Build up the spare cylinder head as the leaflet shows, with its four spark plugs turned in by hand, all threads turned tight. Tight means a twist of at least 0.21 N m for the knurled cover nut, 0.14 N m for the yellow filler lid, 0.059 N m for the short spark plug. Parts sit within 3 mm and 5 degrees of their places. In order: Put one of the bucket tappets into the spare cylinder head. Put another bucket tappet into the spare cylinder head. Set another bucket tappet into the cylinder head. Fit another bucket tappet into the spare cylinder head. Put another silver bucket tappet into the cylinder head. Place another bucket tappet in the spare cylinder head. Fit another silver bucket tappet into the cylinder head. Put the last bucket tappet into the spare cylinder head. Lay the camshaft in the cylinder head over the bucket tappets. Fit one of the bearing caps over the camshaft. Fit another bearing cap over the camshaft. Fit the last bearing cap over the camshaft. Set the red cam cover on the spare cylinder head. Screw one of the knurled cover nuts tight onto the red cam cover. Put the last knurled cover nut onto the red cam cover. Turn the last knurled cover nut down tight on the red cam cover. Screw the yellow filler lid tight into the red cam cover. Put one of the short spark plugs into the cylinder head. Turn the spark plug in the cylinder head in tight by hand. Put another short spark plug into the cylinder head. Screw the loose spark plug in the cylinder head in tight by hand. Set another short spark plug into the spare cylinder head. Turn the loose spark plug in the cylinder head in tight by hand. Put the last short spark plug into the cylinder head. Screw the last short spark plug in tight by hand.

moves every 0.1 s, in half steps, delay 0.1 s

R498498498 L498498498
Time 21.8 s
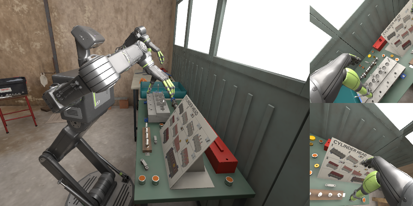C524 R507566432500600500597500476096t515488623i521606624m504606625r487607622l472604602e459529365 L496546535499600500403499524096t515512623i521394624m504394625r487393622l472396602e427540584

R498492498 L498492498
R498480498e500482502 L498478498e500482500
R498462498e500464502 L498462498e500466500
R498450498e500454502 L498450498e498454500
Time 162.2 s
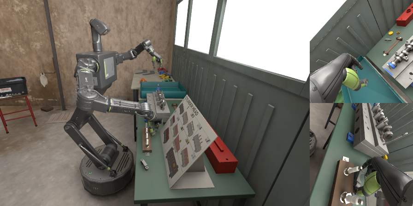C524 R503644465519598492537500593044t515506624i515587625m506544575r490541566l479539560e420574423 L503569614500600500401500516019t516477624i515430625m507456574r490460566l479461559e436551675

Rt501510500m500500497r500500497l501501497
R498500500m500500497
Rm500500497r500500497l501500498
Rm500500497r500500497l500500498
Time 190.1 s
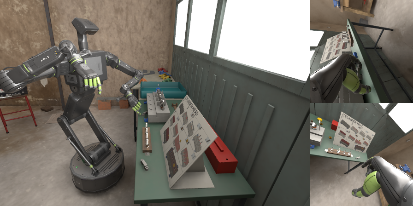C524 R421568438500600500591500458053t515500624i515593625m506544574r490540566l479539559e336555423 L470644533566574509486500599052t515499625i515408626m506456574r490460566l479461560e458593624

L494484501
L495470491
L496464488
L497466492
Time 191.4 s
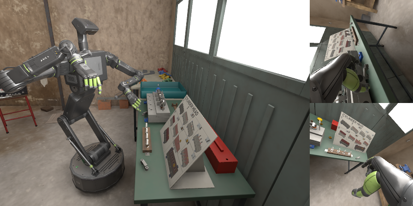C524 R421568438500600500591500458053t515500624i515593625m506544574r490540566l479539559e336555423 L470637530566574515477501597039t515490625i515417626m506456574r490460566l479461560e459593618

L510500486497468496500t500491500i500512500
L510498486499468496500t500491500i500506500
L510498486499468496500t500496500i500503500
L510498486499466496500t500497499i500507499r500500499l500500499
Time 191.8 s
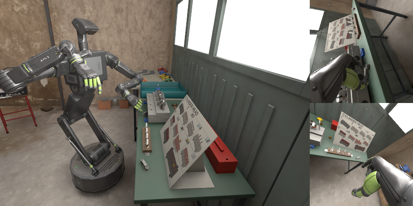C524 R421569438500600500591500458053t515500624i515593625m506544574r490540566l479539559e336555423 L472637527563572529455503589022t515480625i516429626m506456574r490460566l479461560e458598607

L510500486499466496500t500497500i500503500r500500499
L510500486499470496500t500497499i500505499
L510502488501472496500t500498500i500499500r500500501
L515506490499480496500r500500501l500500501
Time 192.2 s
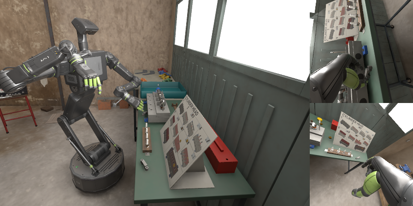C524 R421569438500600500591500458053t515500624i515593625m506544574r490540566l479539559e336555423 L475637524556571544435504576016t515476624i516432625m506456574r490460565l479461559e455602595

L517510491500488498500
L512506496i499499500
L504500499500498500500
hold
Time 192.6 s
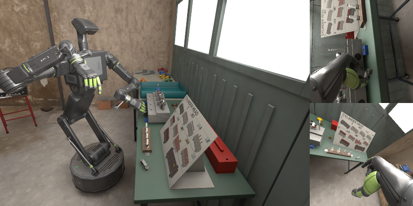C524 R421569438500600500591500458053t515500624i515593625m506544574r490540566l479539559e336555423 L478639522552570550427505568015t515475624i516432625m506456574r490460566l478461560e453603589

hold
L501504504
L503512506500502498500e503498504
L505516505
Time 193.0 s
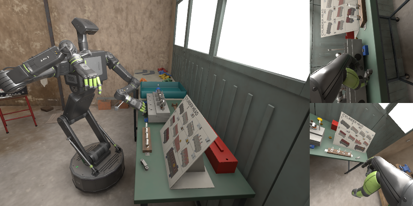C524 R421568438500600500591500458053t515500624i515593625m506544574r490540566l479539559e336555423 L478639522551570550427505568016t515475624i515432625m506456574r490460566l478461560e453604589

L505514503
L501514504
L501510504
L501506504
